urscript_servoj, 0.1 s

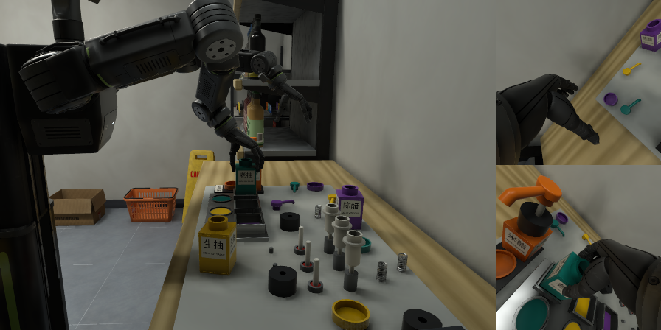R joints 112 12 -123 115 60 -71 120, 479 -8 974, 2 -2 -100, 99 -15 2, 52, tips 13 6 105, 18 71 106, 3 70 106, -11 71 102, -23 67 92. L joints 110 31 -112 76 95 -48 23, 662 131 1092, 1 0 -100, -92 40 -1, 81, tips 13 10 103, 18 -89 104, 3 -90 105, -11 -90 102, -24 -88 86. Torso joints 749. Base. Camera 275 -942 1217, 21 95 -24, 98 -22 0
servoj([1.9506, 0.2085, -2.1485, 1.9996, 1.0547, -1.2445, 2.0872]) # right
rq_move(92) # right
set_thumb([0.013, 0.006, 0.105]) # right
set_index([0.018, 0.071, 0.106]) # right
set_middle([0.003, 0.070, 0.106]) # right
set_ring([-0.011, 0.071, 0.102]) # right
set_little([-0.023, 0.067, 0.092]) # right
servoj([1.9169, 0.5480, -1.9515, 1.3266, 1.6596, -0.8442, 0.4003]) # left
rq_move(0) # left
set_thumb([0.013, 0.010, 0.103]) # left
set_index([0.018, -0.089, 0.104]) # left
set_middle([0.003, -0.090, 0.105]) # left
set_ring([-0.011, -0.090, 0.102]) # left
set_little([-0.024, -0.088, 0.086]) # left
set_torso([0.749])
set_base([0.000, 0.000, 0.0000])

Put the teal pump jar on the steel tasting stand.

servoj([1.9344, 0.2022, -2.1553, 1.9925, 1.0388, -1.2435, 2.0966]) # right
rq_move(139) # right
set_thumb([0.013, 0.020, 0.104]) # right
set_index([0.018, 0.063, 0.105]) # right
set_middle([0.003, 0.065, 0.105]) # right
set_ring([-0.011, 0.070, 0.102]) # right
set_base([0.000, 0.000, 0.0002])
